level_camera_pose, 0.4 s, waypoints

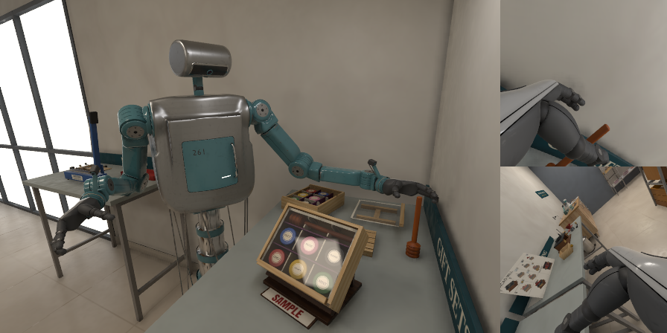R -415 291 558, 74 17 -65, -66 27 -70, 96, tips 15 -12 123, 21 106 124, 4 106 125. L 495 319 740, -29 0 -96, -96 0 29, 84, tips 15 1 124, 21 -98 125, 4 -99 125. Base. Camera 499, -1 26 97, 100 5 0
R396573390574517435434527430096t500500500i500500500m500500500 L624580435471500404404500529084t500500500i500500500m500500500 B500500500

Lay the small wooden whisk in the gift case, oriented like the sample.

R396573389 L621580427471500404404500529049t500481500i500519500m500519500
